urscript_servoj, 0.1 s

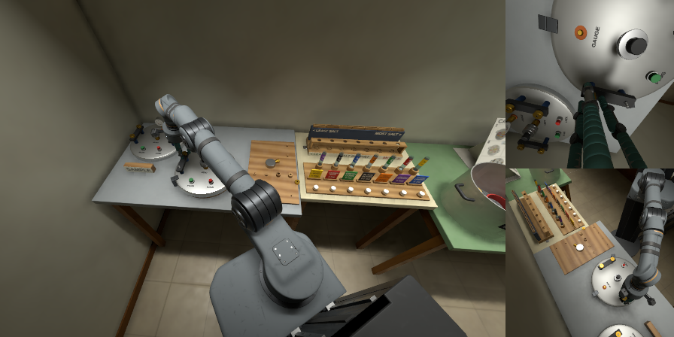R joints -4 -7 75 29 -22 78 55, 778 118 110, 17 3 -99, -90 -39 -17, 36. Torso joints 827. Base. Head -28 51. Camera 6 133 835, 55 -30 -78, -47 -88 0
servoj([-0.0701, -0.1209, 1.3152, 0.4985, -0.3910, 1.3665, 0.9682])
rq_move(183)
set_torso([0.827])
set_base([0.000, 0.000, 0.0000])
set_head([-0.4896, 0.8926])

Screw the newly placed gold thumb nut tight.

servoj([-0.0414, -0.1551, 1.3064, 0.5233, -0.3796, 1.3389, 0.5916])
rq_move(225)
set_base([0.000, 0.000, -0.0001])
